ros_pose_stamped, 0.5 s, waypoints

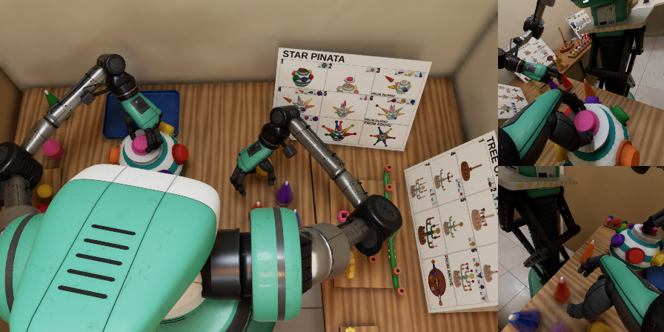R 295 -186 149, -40 -14 -91, -23 97 -5, 64, tips 15 8 124, 24 87 126, 6 86 125, -10 40 66, -22 39 60. L 406 117 210, -26 17 -95, 57 82 0, 40, tips 16 -19 124, 25 -74 125, 7 -73 124, -10 -43 56, -22 -41 51. Base. Camera -131 -160 1312, 38 0 -92, -2 -100 0
right_pose: {position: {x: 0.2951, y: -0.1856, z: 0.1488}, orientation: {x: 0.110, y: -0.970, z: 0.049, w: 0.212}}
right_gripper: {position: 0.0640}
right_thumb: {thumb_x: 0.0151, thumb_y: 0.0076, thumb_z: 0.1245}
right_index: {index_x: 0.0236, index_y: 0.0867, index_z: 0.1258}
right_middle: {middle_x: 0.0060, middle_y: 0.0864, middle_z: 0.1251}
right_ring: {ring_x: -0.0099, ring_y: 0.0401, ring_z: 0.0665}
right_little: {little_x: -0.0216, little_y: 0.0388, little_z: 0.0600}
left_pose: {position: {x: 0.4058, y: 0.1175, z: 0.2102}, orientation: {x: -0.297, y: -0.942, z: -0.045, w: 0.150}}
left_gripper: {position: 0.0397}
left_thumb: {thumb_x: 0.0165, thumb_y: -0.0188, thumb_z: 0.1242}
left_index: {index_x: 0.0247, index_y: -0.0736, index_z: 0.1253}
left_middle: {middle_x: 0.0069, middle_y: -0.0734, middle_z: 0.1241}
left_ring: {ring_x: -0.0100, ring_y: -0.0431, ring_z: 0.0558}
left_little: {little_x: -0.0217, little_y: -0.0414, little_z: 0.0508}
base: {forward: 0.0000, left: 0.0000, turn_left: 0.000}

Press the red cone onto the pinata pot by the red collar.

right_pose: {position: {x: 0.2740, y: -0.1787, z: 0.1286}, orientation: {x: 0.205, y: -0.948, z: 0.056, w: 0.235}}
right_gripper: {position: 0.0645}
right_thumb: {thumb_x: 0.0149, thumb_y: 0.0070, thumb_z: 0.1244}
right_index: {index_x: 0.0236, index_y: 0.0864, index_z: 0.1258}
right_middle: {middle_x: 0.0060, middle_y: 0.0862, middle_z: 0.1251}
right_ring: {ring_x: -0.0100, ring_y: 0.0400, ring_z: 0.0660}
right_little: {little_x: -0.0206, little_y: 0.0389, little_z: 0.0595}
left_pose: {position: {x: 0.4058, y: 0.1189, z: 0.2011}, orientation: {x: -0.295, y: -0.942, z: -0.048, w: 0.153}}
left_gripper: {position: 0.0243}
left_thumb: {thumb_x: 0.0174, thumb_y: -0.0452, thumb_z: 0.1173}
left_index: {index_x: 0.0226, index_y: -0.0598, index_z: 0.1223}
left_middle: {middle_x: 0.0055, middle_y: -0.0617, middle_z: 0.1212}
left_ring: {ring_x: -0.0101, ring_y: -0.0434, ring_z: 0.0556}
left_little: {little_x: -0.0212, little_y: -0.0410, little_z: 0.0513}
